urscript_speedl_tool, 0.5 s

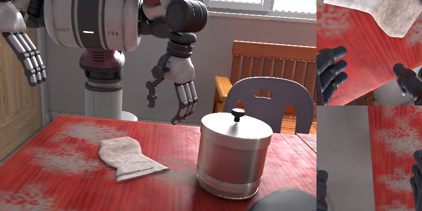R -322 143 594, 0 100 0, 100 0 -6, 126, tips 0 -75 145, 23 74 147, 0 74 147, -23 74 147. L 37 229 684, -11 99 13, -80 -17 58, 71, tips 0 47 145, 23 -42 147, 0 -42 147, -23 -42 147. Camera 1076, 2 31 95, 100 -7 0

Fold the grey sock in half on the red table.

speedl(in_tool([0.000, 0.000, 0.000, 0.00, 0.00, 0.00]), a=5) # right
rq_move(0) # right
set_thumb([0.000, 0.000, 0.000]) # right
set_index([0.000, 0.000, 0.000]) # right
set_middle([0.000, 0.000, 0.000]) # right
set_ring([0.000, 0.000, 0.000]) # right
speedl(in_tool([0.175, 0.038, 0.088, 0.21, -0.01, 0.56]), a=5) # left
rq_move(117) # left
set_thumb([0.000, -0.001, 0.000]) # left
set_index([0.000, -0.008, 0.001]) # left
set_middle([0.000, -0.008, 0.001]) # left
set_ring([0.000, -0.008, 0.001]) # left
